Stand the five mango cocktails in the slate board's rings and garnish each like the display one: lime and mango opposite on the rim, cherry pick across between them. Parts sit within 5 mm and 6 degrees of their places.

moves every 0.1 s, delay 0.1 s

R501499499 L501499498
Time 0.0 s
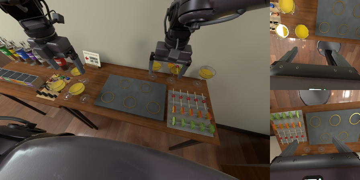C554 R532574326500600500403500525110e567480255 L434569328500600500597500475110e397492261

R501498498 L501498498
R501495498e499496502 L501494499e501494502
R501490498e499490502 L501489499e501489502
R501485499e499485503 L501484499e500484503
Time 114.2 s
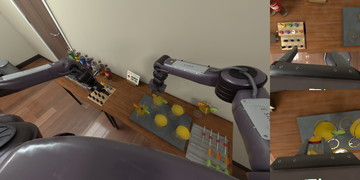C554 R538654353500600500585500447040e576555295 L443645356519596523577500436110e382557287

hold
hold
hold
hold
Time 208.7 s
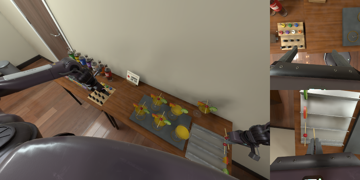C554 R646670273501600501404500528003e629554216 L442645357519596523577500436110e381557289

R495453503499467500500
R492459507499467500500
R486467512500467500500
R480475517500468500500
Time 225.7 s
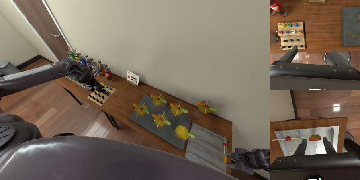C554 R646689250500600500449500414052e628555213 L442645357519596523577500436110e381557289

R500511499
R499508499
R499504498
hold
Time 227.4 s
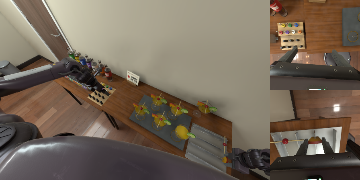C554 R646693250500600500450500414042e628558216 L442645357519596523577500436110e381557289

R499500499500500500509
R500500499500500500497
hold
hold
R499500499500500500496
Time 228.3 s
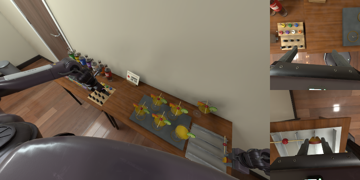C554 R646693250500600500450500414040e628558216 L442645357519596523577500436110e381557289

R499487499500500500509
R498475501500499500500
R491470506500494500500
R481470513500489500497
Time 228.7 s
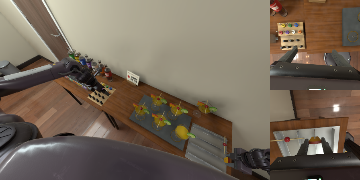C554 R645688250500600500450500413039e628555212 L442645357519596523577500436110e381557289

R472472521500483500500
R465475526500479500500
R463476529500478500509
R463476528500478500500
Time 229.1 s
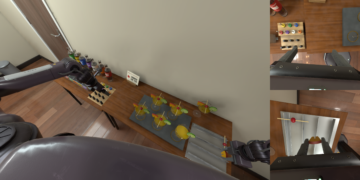C554 R635676259500600500472500404039e628551209 L442645357519596523577500436110e381557289

R463476527500478500497
R463476527500478500500
R464477527500478500500
R464477528500478500509e503505526
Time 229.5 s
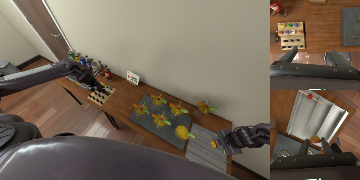C554 R619666271501600500505500400039e629552212 L442645357519596523577500436110e381557289

R463477527500477500500e502502530
R463477528500476500497e500504534
R461481526499477501496e499505537
R459484526500478501509
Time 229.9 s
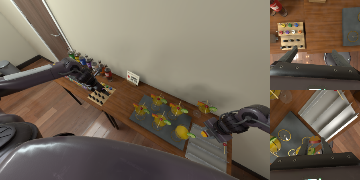C554 R603656284501600500540500408037e629554223 L442645357519596523577500436110e381557289

R456491523500479500509
R454499518500479500497
R464504509500484500500
R483503501500493500500
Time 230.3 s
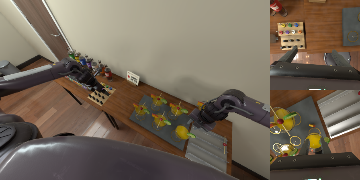C554 R587652294500600500564500424034e627557241 L442645357519596523577500436110e381557289

R497501497500499500497
hold
R502500498501500501497
hold
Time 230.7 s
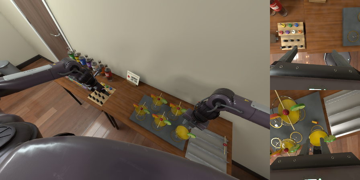C554 R580653295501600499572499431031e626558244 L442645357519596523577500436110e381557288

R500499499500500500497
hold
R500499499500500500497
hold
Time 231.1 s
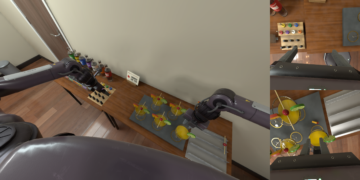C554 R580653295500600500572500431030e626558244 L442645357519596523577500436110e381557289

R500499498500500500497
hold
R500500499500500500497
R500500500500500500497
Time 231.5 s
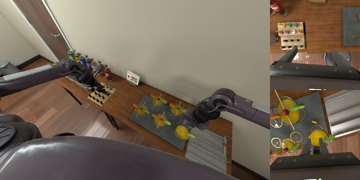C554 R580653295500600500572500431025e626558244 L442645357519596523577500436110e381557289

R500500499
R500500499500500500497
hold
R501499498500500500497
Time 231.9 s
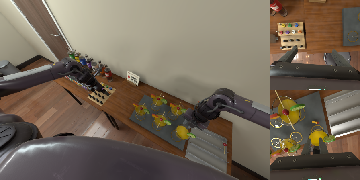C554 R580653295500600500572500431021e626558244 L442645357519596523577500436110e381557289

R501499498
hold
hold
hold
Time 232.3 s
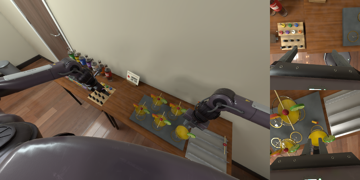C554 R580653295500600499572500431020e626558244 L442645357519596523577500436110e381557289

R500500499501500500497
hold
R500499498500500500497
R500499499
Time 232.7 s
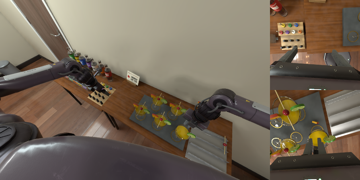C554 R580653295500600500572500431015e626558244 L442645357519596523577500436110e381557289

R500499499500500500497
R500500499
R500500499500500500497
hold
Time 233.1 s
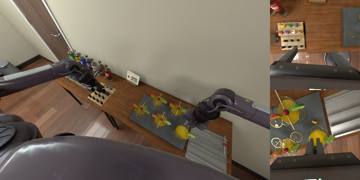C554 R580653295500600500572500431009e626558244 L442645357519596523577500436110e381557289

R500499498500500500540
R500499499500500500540
R501500499500500500540
R501500499500500500540
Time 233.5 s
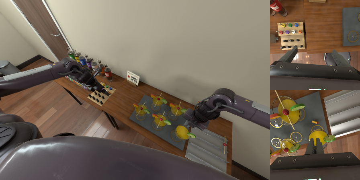C554 R580653295500600500572500431015e626558244 L442645357519596523577500436110e381557289

R500500499500500500534
R500499499
hold
hold
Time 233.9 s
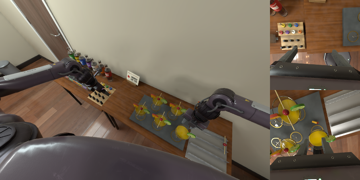C554 R580653295500600500572500431041e626558244 L442645357519596523577500436110e381557289

hold
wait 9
R501500498
hold
hold
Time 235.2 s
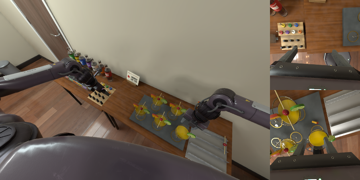C554 R580653295500600500572500431056e626558244 L442645357519596523577500436110e381557289

hold
R509499498505494500540
R519498498509487501540
R528497496513480502540
R535497495517474503540
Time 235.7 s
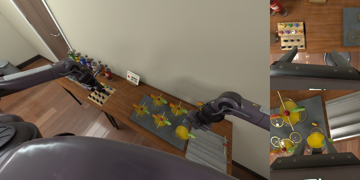C554 R583653295500600504577503436056e628557236 L443646357519596523577500436110e381557288

R538497495519472503534
R537496496519472502500
R534498497519472502500
R530501498519472502500
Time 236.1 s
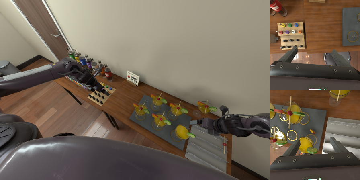C554 R599651294489595530595518477104e628550210 L442645357519595523577500436110e381557289

R524506500519472502500
R518512502519472502500
R511519503519472502500
R505524504519472502500
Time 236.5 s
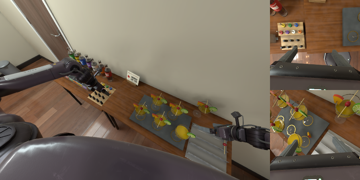C554 R611654294470583546595521524110e627548203 L443645357519596523577500436110e381557289

R499528506519472502500
R494531507518472501500
R490531508518472501500
R487529509517475502500e495533545
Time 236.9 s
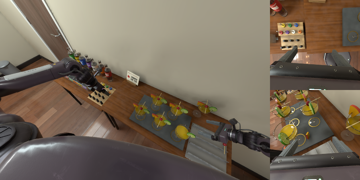C554 R611667296447568550575511566110e629556216 L442645357519596523577500436110e381557289

R485527509510485501500
R484525511504495500500
R482524512
R480521512
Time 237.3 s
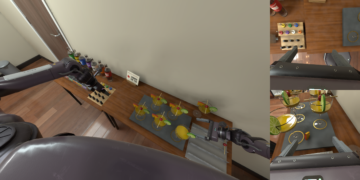C554 R605679301433559545556499583110e626569231 L442645357519596523577500436110e381557288

R483516511
R487513508
R493507504
hold
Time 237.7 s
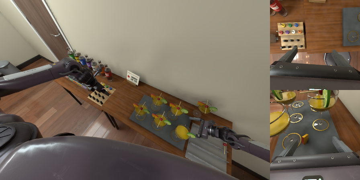C554 R599687305434559546556499583110e623576236 L442645357519596523577500436110e381557289

R500499499
hold
hold
hold
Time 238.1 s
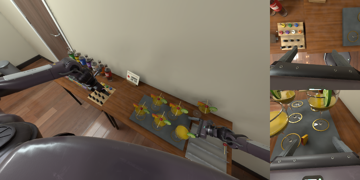C554 R598688306434559546556499583110e623577237 L442645357519596523577500436110e381557289

R500499500
hold
hold
hold
R495502501499500500500
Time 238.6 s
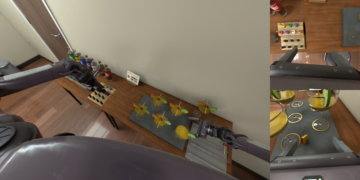C554 R598688306434560546556499583110e623577237 L442645357519596523577500436110e381557289

R490506504
R488508506
R489509506
R492507504
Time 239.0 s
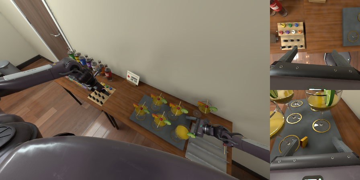C554 R594690308434560545556500583110e621579239 L442645357519596523577500436110e381557289

R493505503
R499502503
R503500503
R505499502
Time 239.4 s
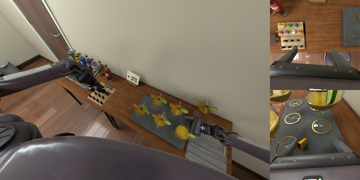C554 R592693310434560545556500583110e620582241 L442645357519596523577500436110e381557289

R506499503
R506499503
R506499502
R506497500
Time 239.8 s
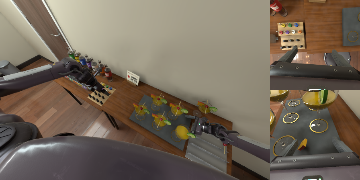C554 R595693312434560545556500583110e619582242 L442645357519596523577500436110e381557289

R505495497
hold
R501498498
hold
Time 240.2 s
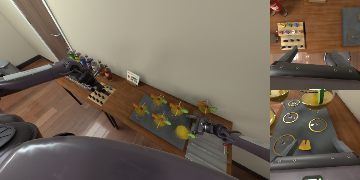C554 R597692311434560545556500583110e619581241 L442645357519596523577500436110e381557289

hold
R500500496500501500460
R499501492499503499460
R499502487498504498460
R498503484498505497500
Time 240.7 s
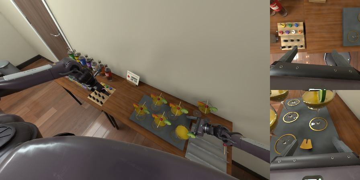C554 R597692309436561546559501581110e620581240 L442645357519596523577500436110e381557289

R499504482498506496460
R498504482498506496461
R498503485498506497500
R499502488498504498500
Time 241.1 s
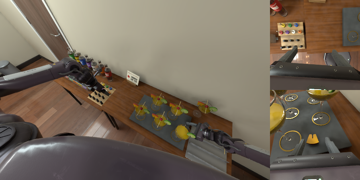C554 R596694303443565549565500576065e623578234 L442645357519596523577500436110e381557289

R500500493499502499500
hold
hold
hold
R496503503500500500497
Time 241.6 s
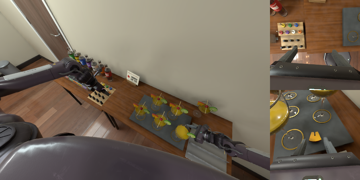C554 R596694300446567550568500573055e624576232 L442645357519596523577500436110e381557289

R493506506
R492506505
R495505503
hold
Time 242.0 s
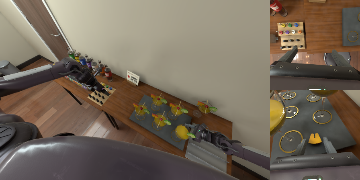C554 R594697302446567550568500573052e622579234 L442645357519596523577500436110e381557289

R499500500
R500500499500500500497
R500500499500500500496
hold
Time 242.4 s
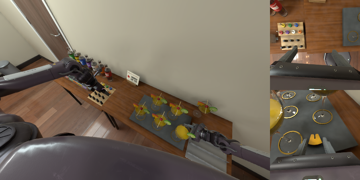C554 R593697303446567550568500573049e622579235 L442645357519596523577500436110e381557289

R500500499500500500497
hold
R500500499500500500497
hold
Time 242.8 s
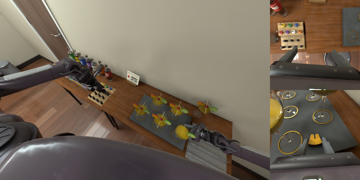C554 R593697303446567550568500573044e622580235 L442645357519596523577500436110e381557289

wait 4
R500500499500500500497
R500500499500500500496
R500500499500500500509
hold
hold
R499500499499500500497
